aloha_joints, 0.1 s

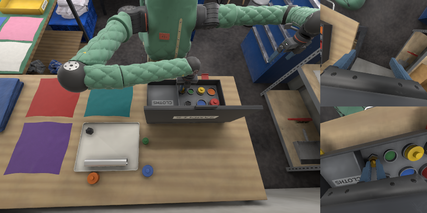R joints 105 27 -99 132 99 -80 109, 482 37 47, 0 0 -100, 10 100 0, 15. L joints -38 88 70 128 109 -116 45, 459 528 234, 0 0 -100, -9 100 0, 100. Torso joints 446. Base. Camera 938 -198 825, -41 9 -91, 13 99 4
[-0.671, 1.532, 1.225, 2.228, 1.899, -2.017, 0.791, 0.91, 1.837, 0.468, -1.722, 2.304, 1.726, -1.390, 1.903, 0.13, 0.446, 0.000, 0.000, 0.000]

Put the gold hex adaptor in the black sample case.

[-0.671, 1.531, 1.225, 2.228, 1.899, -2.017, 0.790, 0.91, 1.830, 0.467, -1.729, 2.306, 1.714, -1.385, 1.908, 0.08, 0.446, 0.000, 0.000, 0.000]
